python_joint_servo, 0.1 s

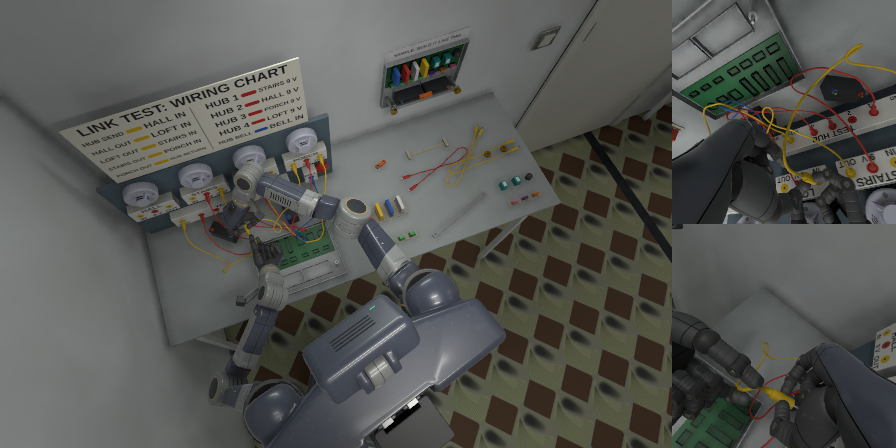R joints -5 82 -60 31 85 -84 -47, 594 50 236, -15 -15 -98, 14 98 -17, 0, tips 18 35 106, 19 55 108, 7 45 63, -10 43 56, -22 42 51. L joints 37 38 -82 112 3 -68 -119, 545 46 246, 99 -14 5, -2 26 96, 16, tips 15 -25 124, 15 -69 126, 6 -43 74, -10 -40 66, -21 -39 60. Torso joints 691. Base. Camera 38 51 1474, 31 -18 -93, -57 -82 -3
right.servo_j([-0.085, 1.428, -1.046, 0.537, 1.478, -1.471, -0.827])
right.gripper.move(0.000)
right.move_thumb(0.018, 0.035, 0.106)
right.move_index(0.019, 0.055, 0.108)
right.move_middle(0.007, 0.045, 0.063)
right.move_ring(-0.010, 0.043, 0.056)
right.move_little(-0.022, 0.042, 0.051)
left.servo_j([0.645, 0.665, -1.436, 1.960, 0.052, -1.187, -2.084])
left.gripper.move(0.016)
left.move_thumb(0.015, -0.025, 0.124)
left.move_index(0.015, -0.069, 0.126)
left.move_middle(0.006, -0.043, 0.074)
left.move_ring(-0.010, -0.040, 0.066)
left.move_little(-0.021, -0.039, 0.060)
torso.move(0.691)
base.move(0.000, 0.000, 0.000)

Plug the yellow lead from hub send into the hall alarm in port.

right.servo_j([-0.086, 1.429, -1.046, 0.535, 1.478, -1.471, -0.828])
right.move_thumb(0.018, 0.045, 0.102)
right.move_index(0.022, 0.041, 0.097)
right.move_ring(-0.011, 0.043, 0.055)
right.move_little(-0.021, 0.041, 0.052)
left.servo_j([0.651, 0.691, -1.416, 1.924, 0.094, -1.152, -2.102])
left.move_middle(0.006, -0.043, 0.073)
